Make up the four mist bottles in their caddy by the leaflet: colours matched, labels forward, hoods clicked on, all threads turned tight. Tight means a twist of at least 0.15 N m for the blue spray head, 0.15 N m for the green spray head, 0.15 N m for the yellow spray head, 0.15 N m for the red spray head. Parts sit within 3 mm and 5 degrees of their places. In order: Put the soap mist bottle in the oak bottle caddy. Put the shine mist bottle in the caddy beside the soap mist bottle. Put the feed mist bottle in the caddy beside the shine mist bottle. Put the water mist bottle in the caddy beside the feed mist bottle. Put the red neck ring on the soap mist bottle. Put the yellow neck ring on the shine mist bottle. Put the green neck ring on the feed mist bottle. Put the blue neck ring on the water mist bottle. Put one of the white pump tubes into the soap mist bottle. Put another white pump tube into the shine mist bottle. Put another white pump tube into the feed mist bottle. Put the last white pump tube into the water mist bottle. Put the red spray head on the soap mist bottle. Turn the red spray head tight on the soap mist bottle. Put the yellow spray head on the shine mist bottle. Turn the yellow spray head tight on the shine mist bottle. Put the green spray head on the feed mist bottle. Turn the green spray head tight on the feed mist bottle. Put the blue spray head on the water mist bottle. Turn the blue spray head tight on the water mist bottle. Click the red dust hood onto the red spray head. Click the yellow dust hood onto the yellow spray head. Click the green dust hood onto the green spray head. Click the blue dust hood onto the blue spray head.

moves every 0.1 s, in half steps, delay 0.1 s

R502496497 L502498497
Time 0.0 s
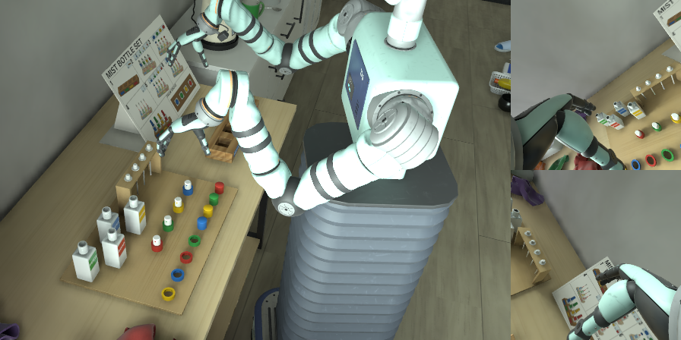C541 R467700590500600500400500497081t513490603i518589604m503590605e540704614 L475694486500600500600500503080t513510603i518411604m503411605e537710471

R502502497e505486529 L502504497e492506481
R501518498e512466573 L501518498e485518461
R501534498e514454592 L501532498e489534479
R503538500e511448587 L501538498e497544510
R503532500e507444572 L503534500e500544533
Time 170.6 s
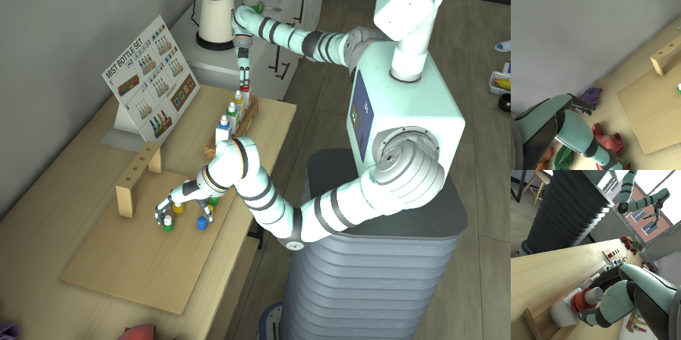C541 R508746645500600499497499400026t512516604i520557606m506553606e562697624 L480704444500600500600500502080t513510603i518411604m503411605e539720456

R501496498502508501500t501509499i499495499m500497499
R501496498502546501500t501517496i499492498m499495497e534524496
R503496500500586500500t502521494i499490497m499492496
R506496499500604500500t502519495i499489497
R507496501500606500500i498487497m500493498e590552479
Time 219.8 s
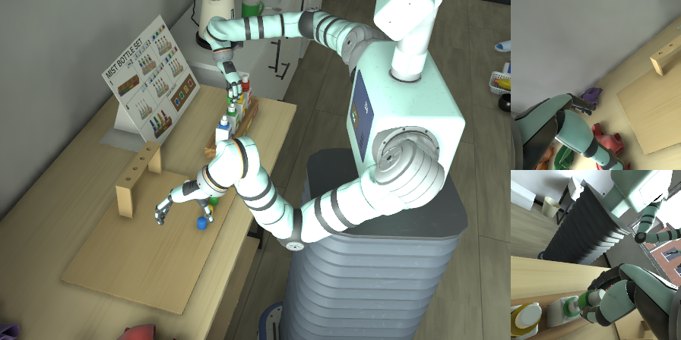C541 R499738609500600500543500410023t513520604i520555605m506556605e557681629 L480704444500600500600500502080t513510603i518411604m503411605e539720456

hold
hold
Rm500495498
hold
hold
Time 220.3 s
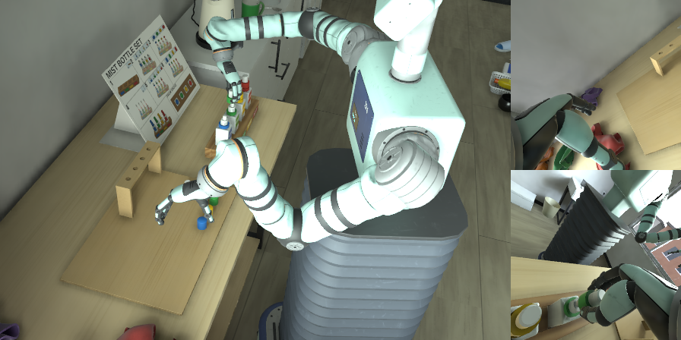C541 R499738609500600500543500410023t513520604i520555606m505556605e557681629 L480704444500600500600500502080t513510603i518411604m503411605e539720456

R502500497
R504504498
R504506498
R504508498
R504508498
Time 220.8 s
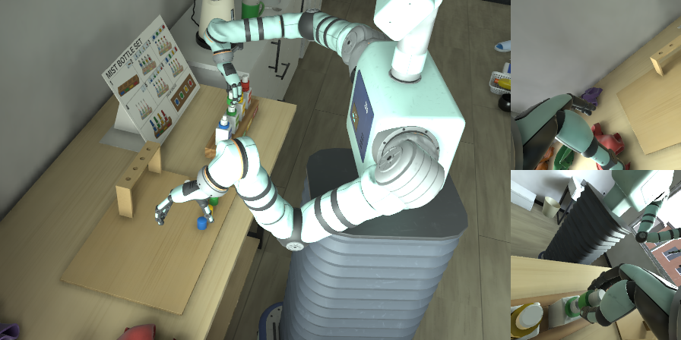C541 R500740609500600500543500410023t513520604i520555606m505556605e558682629 L480704444500600500600500502080t513510603i518411604m503411605e539720456

R504506498
R504506498
R503508500
R503508500
R502508497
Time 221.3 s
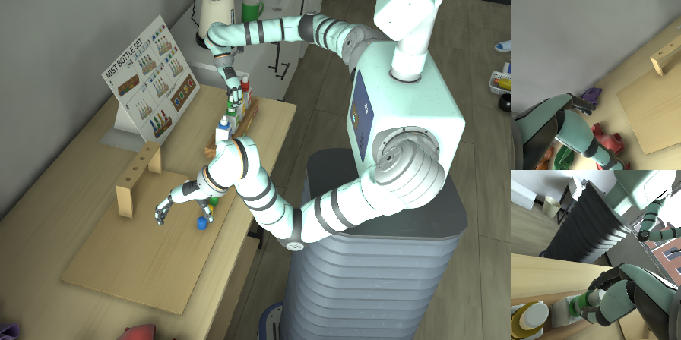C541 R500743609500600500543500410023t513520604i520555606m505556605e558684628 L480704444500600500600500502080t513510603i518411604m503411605e539720456

R502508497
R501506498
R501504498
R502502497
R504500498t500512497i499495498m500494498
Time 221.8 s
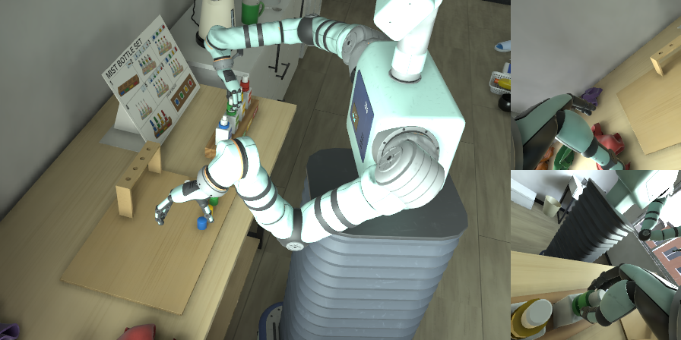C541 R500745609500600500543500410023t513520604i520555606m505556605e557686627 L480704444500600500600500502080t513510603i518411604m503411605e539720456

Rt501514497i499494498
Rt501515496i499493498m500493497
R501500498500514500500
R502500497500554500500
R504500495500590500500i499494498m500493498
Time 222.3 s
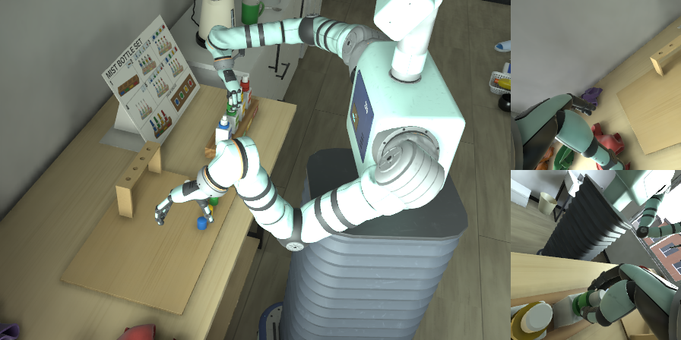C541 R500745609501600500525500403022t512520604i520554605m505556604e561685629 L480704444500600500600500502080t513510603i518411604m503411605e539720456

R504500495500602503500
R502500497500606503500
R502500497499606502500
R501500496499602502500
R500500497499592502500
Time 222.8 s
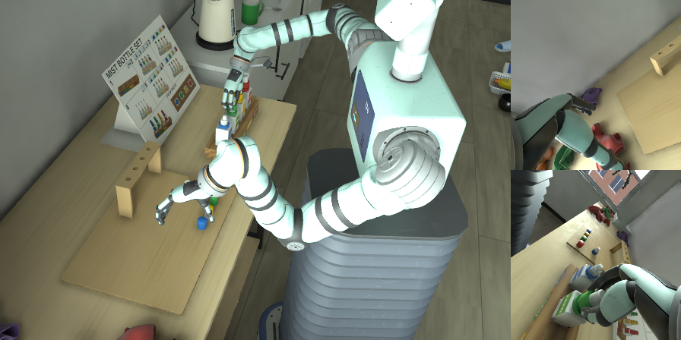C541 R500745609501600501434501425022t511520604i520554605m505556605e580676635 L480704444500600500600500502080t513510603i518411604m503411605e539720456

R500500497500582503500
R502502494499574502500e505458504
R502500491496570502500e527526498
R502500494499570502500t504515496e545580492
R503502500502580501500
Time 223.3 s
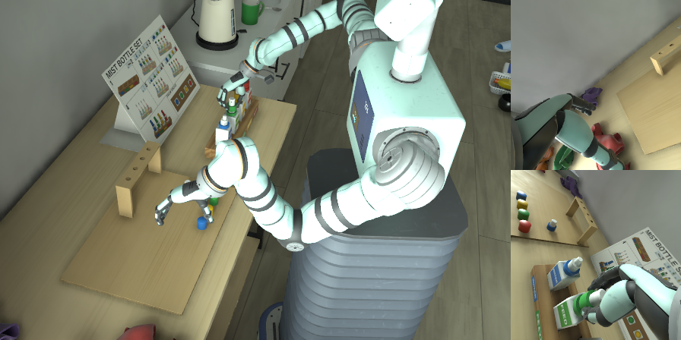C541 R499745608501600500401501486022t511520604i520554605m505556605e586674635 L480704444500600500600500502080t513510603i518411604m503411605e539720456

R502502501502594501500
R497500500502604501500
R497500500502608501500
R498500499502608501500e452608445
R500500497503606500500
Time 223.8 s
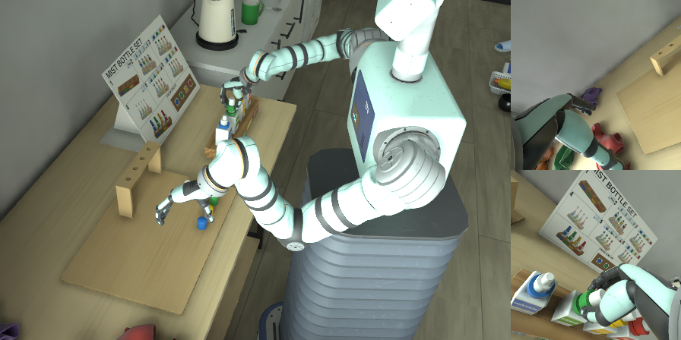C541 R499746609500600499431501573022t513521604i520555605m505556605e583701625 L480704444500600500600500502080t513510603i518411604m503411605e539720456

R500498497503592500500
R500498497503562500500
R500498497503540500500
R501498498503534500500
R501500498503534500500
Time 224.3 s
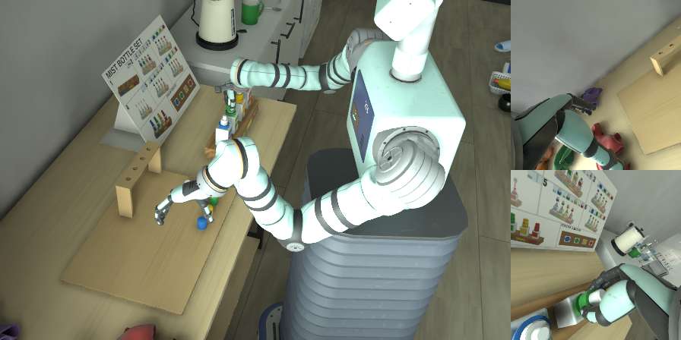C541 R499746609500600500482500598022t513521604i520555605m505556605e572719609 L480704444500600500600500502080t513510603i518411604m503411605e539720456

R498496499502534501500e473550423
R496494499500536503500e462574356
R502498501502562501500e430568301
R508502499501592498500
R506500495502604497500e383474345
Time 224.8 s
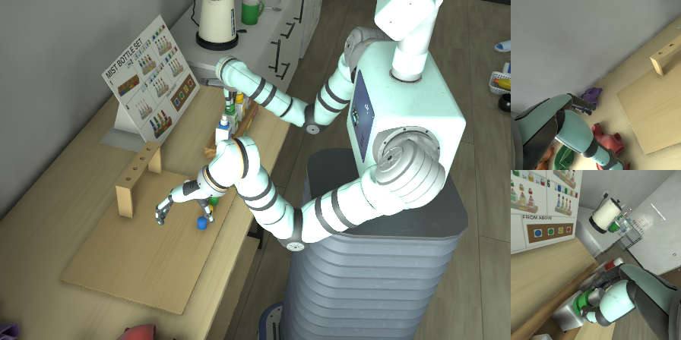C541 R498746610498600499535502594022t513521604i520555605m505556605e556733570 L480704444500600500600500502080t513510603i518411604m503411605e539720456

R505500497502600497500
R505500494502564497500
hold
R503500500501504498500t500514496m500492497
hold
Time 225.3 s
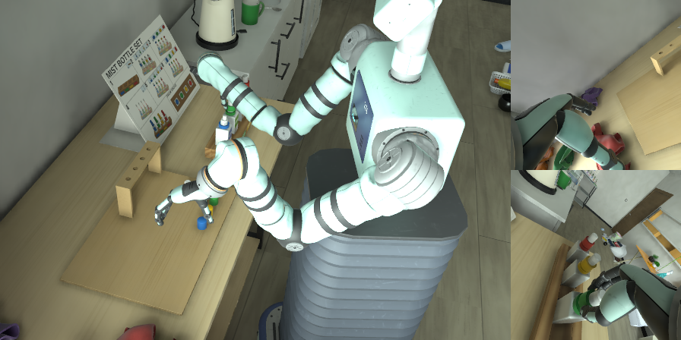C541 R499746609500600500575500567022t513521604i520555605m505556605e541726555 L480704444500600500600500502080t513510603i518411604m503411605e539720456

R501498498
Rt500512498i499495499m500494498
R501498498502496501500t500504499i500498499m500498499
R501498498500492500500t500499500i500501500m500501500
R503500500500488500500t500499500i500501500m500501500
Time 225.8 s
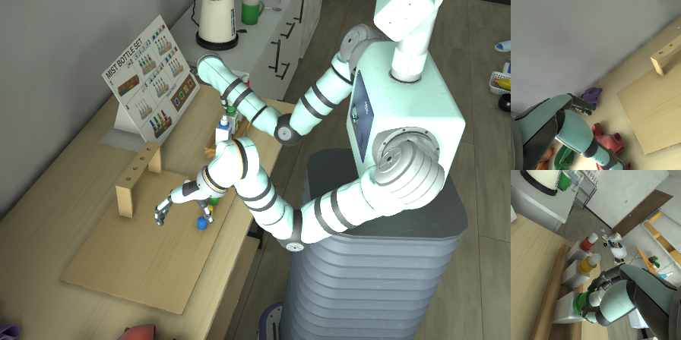C541 R499746609500600500573500569024t513520604i521556605m505557605e542726555 L480704444500600500600500502080t513510603i518411604m503411605e539720456

R502498501500480500500t500498500i500502500m500502500
R500498500499450502500t500498500i500502500m500502500e544526524
R498498499499418502500t500495500i500506500m500506500
R500496497502402501500i500507500
R501496496500396500500t500497500
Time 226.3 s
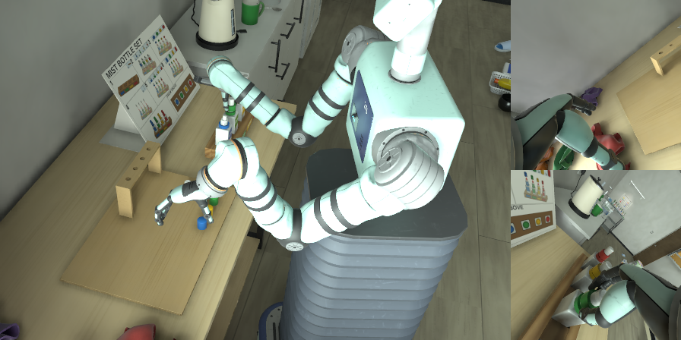C541 R498746609500600501525499597034t513515604i521561605m505563605e558734566 L480704444500600500600500502080t513510603i518411604m503411605e539720456

R501498496500396500500i499503500m500502500
R501498496497396500500e601480637
R501498496497396500500
R502496497497396500500
R504496495497396500500
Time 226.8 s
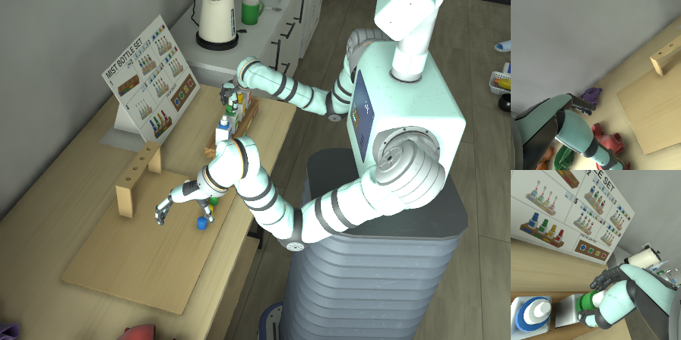C541 R498746608501600501433500574037t513514604i520564605m505565605e584726602 L480704444500600500600500502080t513510603i518411604m503411605e539720456

R504494495497396500500
R502494497497396500500
R502494497496396502500e526424564
R503494500496396502500
R503494502499396502500e486444540
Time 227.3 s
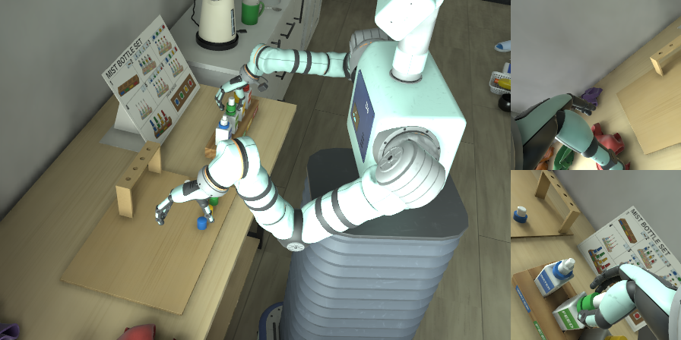C541 R499747607501600501401501484037t513514604i520564605m505565605e593705623 L480704444500600500600500502080t513510603i518411604m503411605e539720455

R502494501499398502500
R502492501497398500500e448478515
R502492501497396500500e432490505
R500494500497396500500e419490503
R500494500498396499500
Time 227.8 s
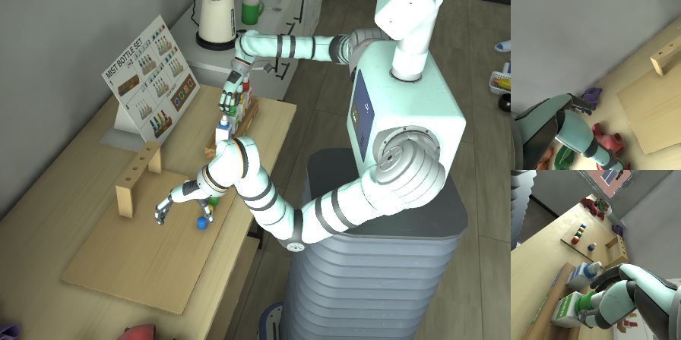C541 R499747608500600500458500409037t513514604i520564605m505565605e579699627 L480704444500600500600500502080t513510603i518411604m503411605e539720456

R502492501500396500500
R500492503500396500500
R500494503500402500500
R500492500500436500500
hold
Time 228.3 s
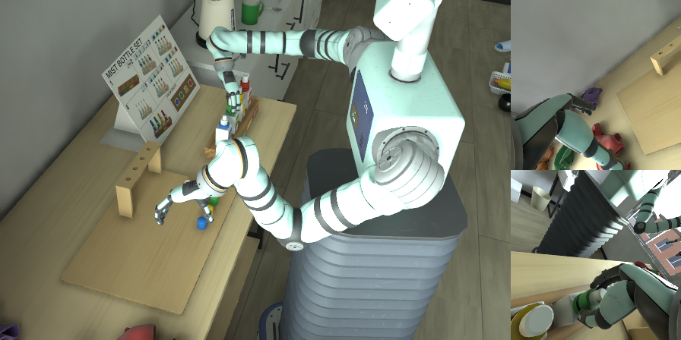C541 R499746609500600499541500409037t513514604i520564605m505565605e558695624 L480704444500600500600500502080t513510603i518411604m503411605e539720456

hold
hold
Rt500502500i500499500m500498500
Rt500505500i500496500m500495500
hold
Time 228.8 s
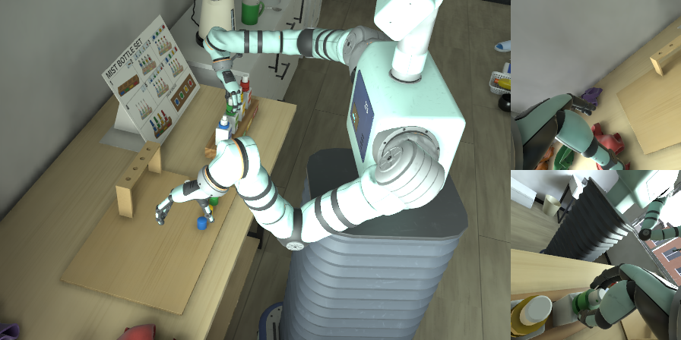C541 R499746609500600500543500410035t513516604i520563605m505563605e558694624 L480704444500600500600500502080t513510603i518411604m503411605e539720456

R501496498t500504500i500496500m500495500
Rt500503500i500496500m500495500
Rt500503500i500496500m500495500
Ri500496500m500495500
Rt500498500i500498500m500501500
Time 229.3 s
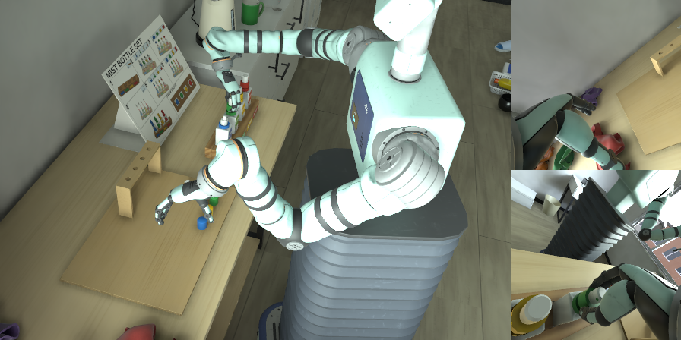C541 R499746609500600500543500410025t513519604i520558605m505556605e558694624 L480704444500600500600500502080t513510603i518411604m503411605e539720456

Rt500508498i500497499m500497498
Rt501519495i499493498m500493497
R501496498500504500500t502528491i499489497m499488495
R501498498500538500500t502525492
R502498497502580501500t503524491i498487496m499487495e563518511
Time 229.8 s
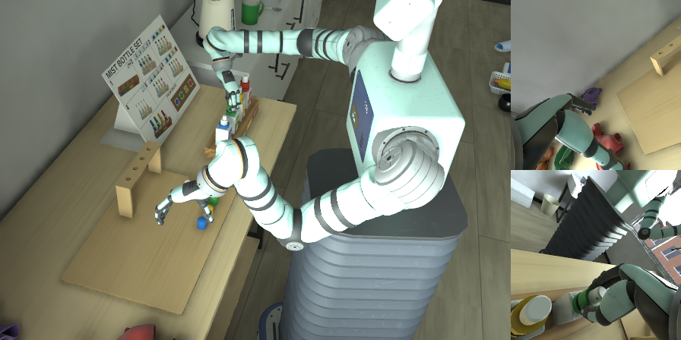C541 R499746609500600500531500405021t512522604i520557605m505555604e560695625 L480704444500600500600500502080t513510603i518411604m503411605e539720456

R504498498502602501500t503524491i498486496
R504498501500606500500
R502498501499606502500e588516505
R500498500500606503500
R501498498500606503500e579510496
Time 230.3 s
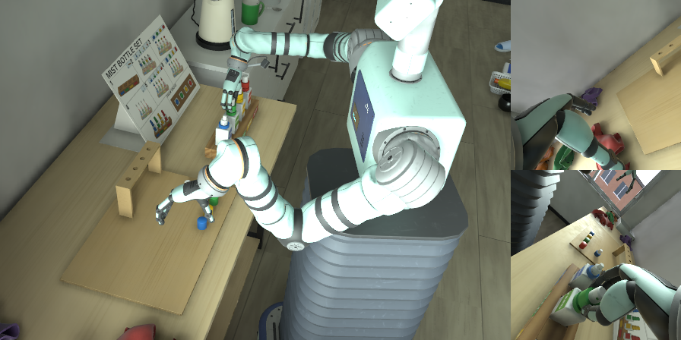C541 R499746609501600501438501421021t512522604i520557605m504555605e583698627 L480704444500600500600500502080t513510603i518411604m503411605e539720456

R501498498499606502500
R503498500499606502500e549518485
R502498497500606503500
R501498498500606503500e514560460
R501498498502606501500
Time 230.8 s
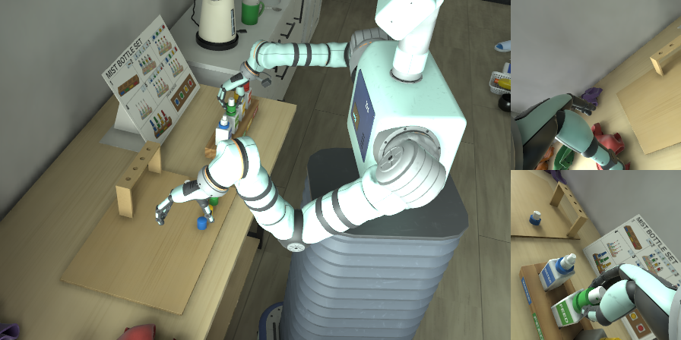C541 R499746609501600499400501510021t512522604i520556605m504555604e594706622 L480704444500600500600500502080t513510603i518411604m503411605e539720455

R501498498502608501500t505525491e468582437
R501498498502608501500
R502498497503606500500
R501496496503606500500
R500496497503606500500
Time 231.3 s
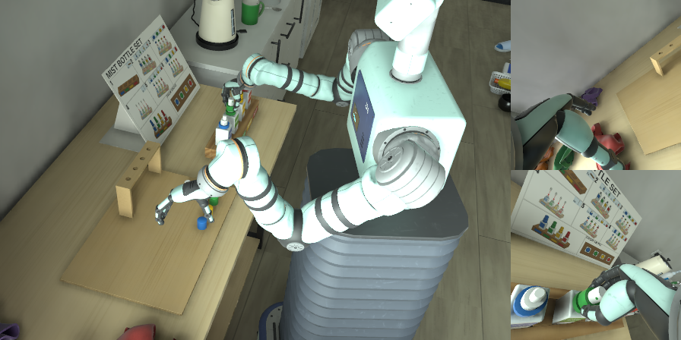C541 R499746610499600498455501589021t513522604i520556605m504554604e580728599 L480704444500600500600500502080t513510603i518411604m503411605e539720456

R501496496503608500500
R502496494502608497500
R502498494502606497500t503525491m500489496
R502498494502606497500
R503498492502600497500
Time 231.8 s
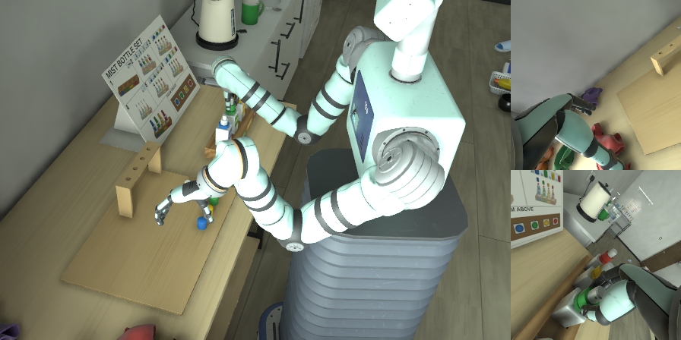C541 R499746610499600499552502585021t514522604i520557605m505554605e550731560 L480704444500600500600500502080t513510603i518411604m503411605e539720456

R503498492502564497500
R501498496502524497500
hold
hold
R503496500502494501500t502521494i498489497m500491497
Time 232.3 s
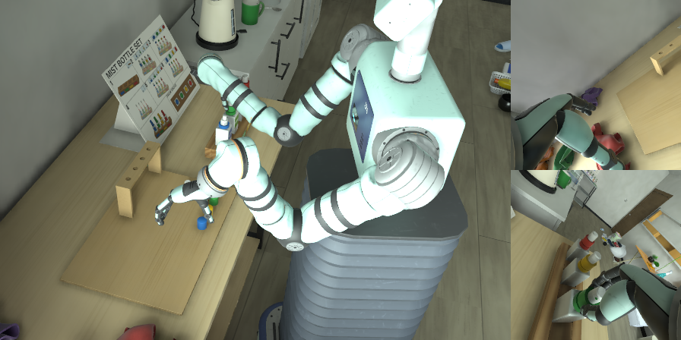C541 R499747609500600500574500567021t514522604i520557605m505554605e541726554 L480704444500600500600500502080t513510603i518411604m503411605e539720456

R501496498502490501500t501508498i499496499m500497499
R501498498500488500500t500499500i500501500m500501500
R503496500499480502500t500499500m500501500e524514521
R502496501499448502500t500498500i500502500m500502500
R503498502500416500500t499498500i500502500m500502500e584540561
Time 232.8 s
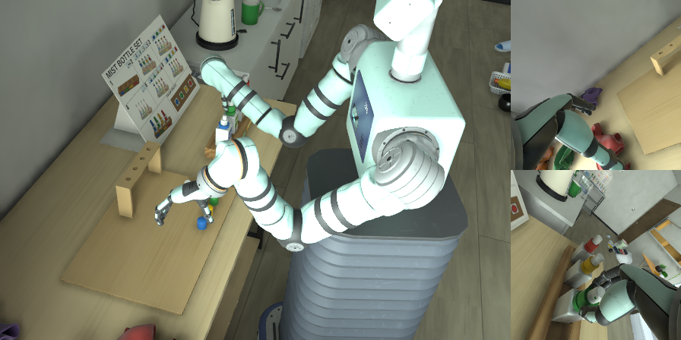C541 R499746609500600500556500583025t514519604i520559605m505556605e549730559 L480704444500600500600500502080t513510603i518411604m503411605e539720456

R503498502500402500500t499495500i500505500m500506500
R502496501500398500500t499490500i500511500m500511500
R502498501500398500500i500509500e604498630
R503498500497398500500t499495500i500505500m501507500
R503498500497398500500
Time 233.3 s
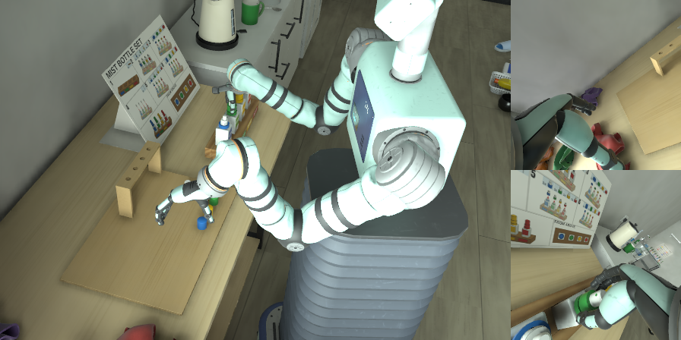C541 R499747609500600501465499594045t513510605i520569606m505567605e576733589 L480704444500600500600500502080t513510603i518411604m503411605e539720456

R501496498497398500500i500499500e587426639
R501496498497398500500
R500494500497398500500
R500494500496398502500
R498494499498398503500e524424560
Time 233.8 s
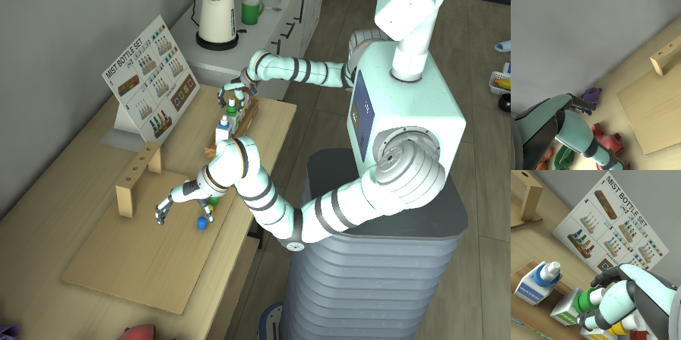C541 R499747609502600501403501524045t512510605i520568606m506568605e593711619 L480704444500600500600500502080t513510603i518411604m503411605e539720456

R498492499498398503500e501432547
R497492500499398502500e480444538
R499492502499400502500e463464524
R499494502497400500500e447482512
R498492499497398500500
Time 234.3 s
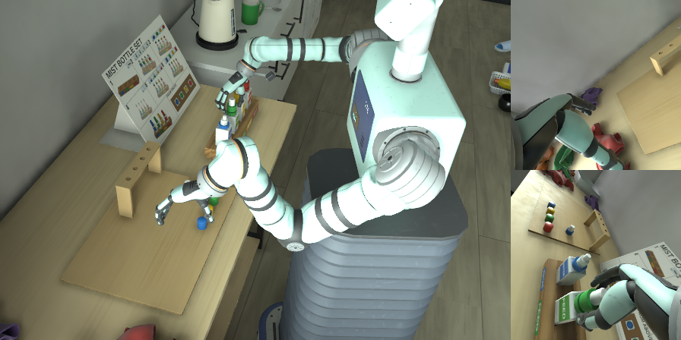C541 R499747609501600501424501434045t512510605i520568606m506568605e587698627 L480704444500600500600500502080t513510603i518411604m503411605e539720455

R497492498499398502500
R498492499499398502500
R500494497500398500500
R500494497500398500500
R498492499500406500500
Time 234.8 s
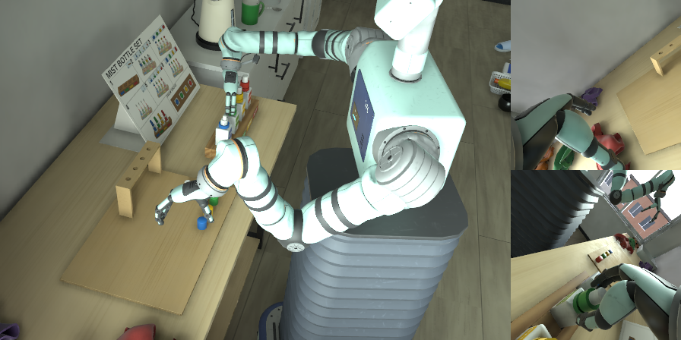C541 R499747609500600500511500401045t512510605i520568606m506568605e565695626 L480704444500600500600500502080t513510603i518411604m503411605e539720455

R498492499500440500500
hold
hold
hold
R503496500t500503500i500497500m500497500
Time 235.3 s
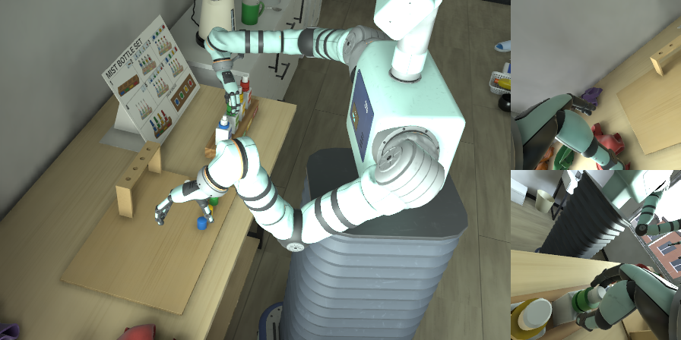C541 R499747609500600500537500407045t512510605i520568606m506568605e559694624 L480704444500600500600500502080t513510603i518411604m503411605e540720456

R502496497t500505500i500495500m500495500
hold
Rt500505500i500494500m500495500
Rt500504500i500494500m500495500
Rt500504500i500494500m500495500
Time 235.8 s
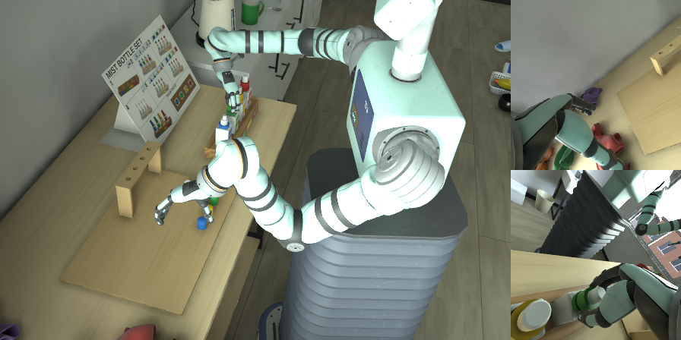C541 R499747609500600500537500407033t513516605i520561606m505561605e559694624 L480704444500600500600500502080t513510603i518411604m503411605e539720455

Rt500504500i500494500m500495500
Rt500504500i500494500m500495500
Rt500499500i500499500m500495500
Rm500495500
Rt501506499i499495499m500499500
